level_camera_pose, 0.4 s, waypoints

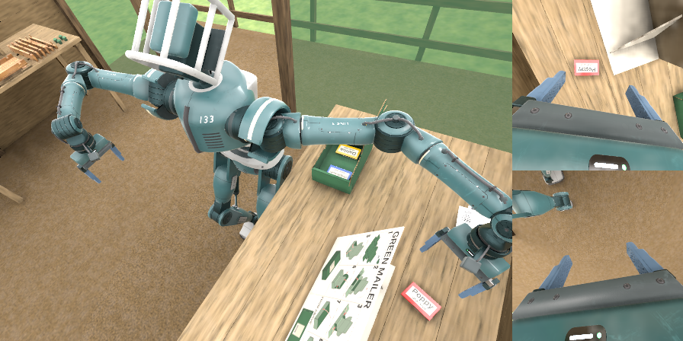R -644 695 575, 0 100 -1, -55 -1 -84, 99. L 341 746 192, -31 94 -12, -41 -2 91, 110. Base. Camera 1744, -13 80 58, 99 16 0
R339674394500600499445499416099 L585687298469594488459498591110 B500500500

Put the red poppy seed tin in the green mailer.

R339674394500600499445500416099 L584721290473594482441498581110
